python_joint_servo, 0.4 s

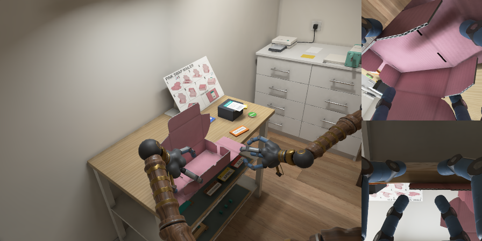R joints 70 66 -129 128 -26 -71 51, 671 -246 794, 94 -3 -34, 27 70 67, 71, tips 0 -46 179, 46 0 179, 2 45 179, -44 -2 179. L joints 37 59 -61 82 80 -90 -52, 784 116 867, 2 -55 -83, -3 83 -55, 152, tips 0 85 179, 87 0 179, 0 -86 179, -87 -1 179. Torso joints 229. Base. Camera 172 698 1683, 60 -59 -54, -74 -67 -10
right.servo_j([1.219, 1.156, -2.246, 2.238, -0.454, -1.234, 0.886])
right.gripper.move(0.071)
right.move_thumb(0.000, -0.046, 0.179)
right.move_index(0.046, 0.000, 0.179)
right.move_middle(0.002, 0.045, 0.179)
right.move_ring(-0.044, -0.002, 0.179)
left.servo_j([0.640, 1.022, -1.069, 1.432, 1.404, -1.567, -0.915])
left.gripper.move(0.152)
left.move_thumb(0.000, 0.085, 0.179)
left.move_index(0.087, 0.000, 0.179)
left.move_middle(0.000, -0.086, 0.179)
left.move_ring(-0.087, -0.001, 0.179)
torso.move(0.229)
base.move(0.000, 0.000, 0.000)

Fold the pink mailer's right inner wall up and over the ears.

right.servo_j([1.302, 1.035, -2.405, 2.045, -0.945, -1.179, 1.114])
right.gripper.move(0.072)
right.move_index(0.046, 0.000, 0.178)
right.move_middle(0.001, 0.046, 0.179)
right.move_ring(-0.046, 0.000, 0.179)
left.servo_j([0.642, 1.008, -1.066, 1.426, 1.411, -1.556, -0.931])
left.gripper.move(0.157)
left.move_thumb(0.000, 0.090, 0.179)
left.move_index(0.086, 0.000, 0.179)
left.move_middle(0.000, -0.087, 0.179)
left.move_ring(-0.084, 0.000, 0.179)
torso.move(0.230)
